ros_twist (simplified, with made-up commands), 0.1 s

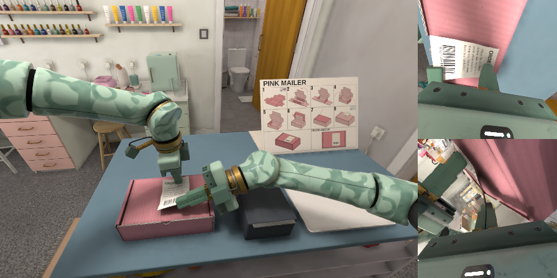R 429 63 954, -18 93 -33, -36 -37 -85, 0. L 518 87 938, 4 -8 -100, 99 12 3, 0. Base. Head 0 35. Camera 162 0 1313, 83 0 -56, 0 -100 0

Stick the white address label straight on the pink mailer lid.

right_twist: {linear: {x: 0.000, y: 0.000, z: 0.000}, angular: {x: 0.00, y: 0.00, z: 0.00}}
right_gripper: {position: 0.000}
left_twist: {linear: {x: 0.003, y: 0.000, z: -0.019}, angular: {x: 0.00, y: 0.00, z: 0.00}}
left_gripper: {position: 0.000}
cmd_vel: {linear: {x: 0.000, y: 0.000}, angular: {z: 0.00}}
head: {pan: 0.00, tilt: 0.00}
